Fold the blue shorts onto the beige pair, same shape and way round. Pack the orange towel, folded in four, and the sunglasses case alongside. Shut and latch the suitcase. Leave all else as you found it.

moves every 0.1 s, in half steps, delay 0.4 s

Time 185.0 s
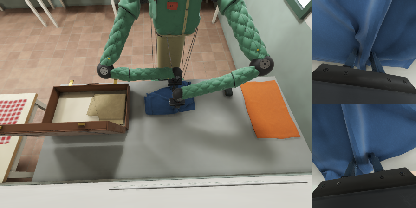C564 R535770421500600500400500495039e411695417 L536770375500600500600500505040e650665395

hold
R501506503500502500495 L502504501500500500495
hold
R500504504
L503506503
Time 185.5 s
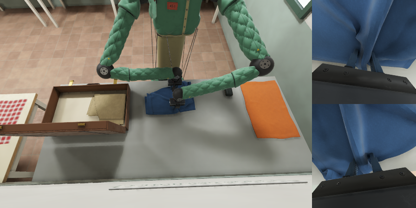C564 R535770421500600500400500495034e411695417 L536770375500600500600500505034e650665395

R501504503500500500493 L503504503501500498492
hold
hold
hold
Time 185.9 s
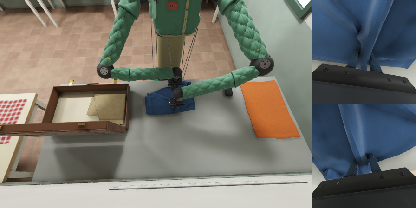C564 R535770421500600500400500496030e411695417 L536770375500600500600500505030e650665395

R501504503500500500494 L502506501500500500495
hold
R501506503500500500490 L503504503
hold
L502504501500500500492
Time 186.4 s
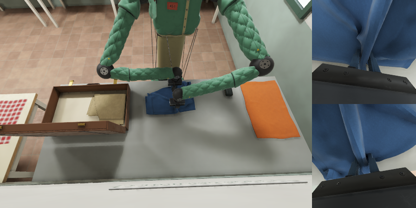C564 R535770421500600500400500496020e411695417 L536770375500600500600500505021e650665395

R503504503
hold
R500504504501500498510
R500504504501500498495 L501506503500500500494
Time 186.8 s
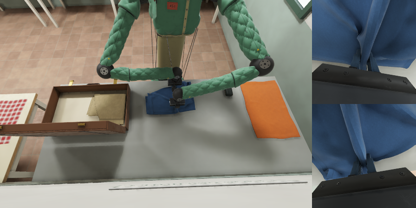C564 R535770421500600500400500496015e411695417 L536770375500600500600500505016e650665395

hold
L504504502
R501504503
hold
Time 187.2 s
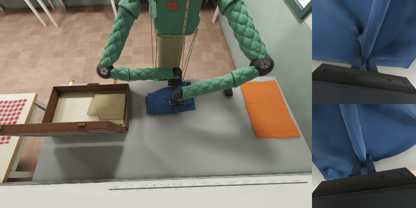C564 R535770421500600500400500496024e411695417 L536770375500600500600500505012e650665395

L501504503500500500507
R501504503500500500494 L501504503500500500490
hold
R500506504
L504504502500500500495
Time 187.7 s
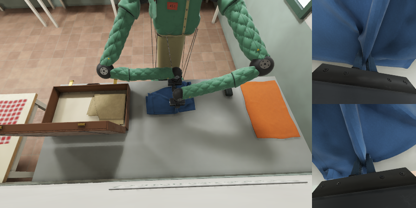C564 R535770421500600500400500496013e411695417 L536770375500600500600500505013e650665395

R501504503500500500495 L504504502500500500495
L501506503500500500495
hold
L504504502
hold
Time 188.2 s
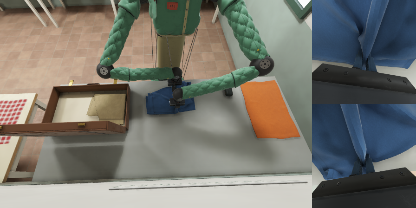C564 R535770421500600500400500496010e411695417 L537770375500600500600500504011e650665395

hold
hold
hold
hold
hold
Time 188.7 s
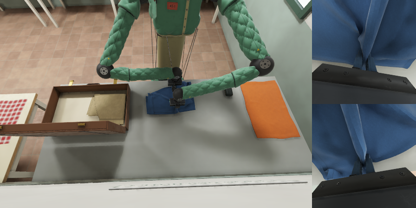C564 R535770421500600500400500496010e411695417 L537770375500600500600500504011e650665395

R500500504 L501500503
R500494504 L501494503
R503486503 L502484501
R503476503 L502476501
R501470503 L501470503
R501468503 L500466504
R501468503 L501468503
R499472502 L499472502
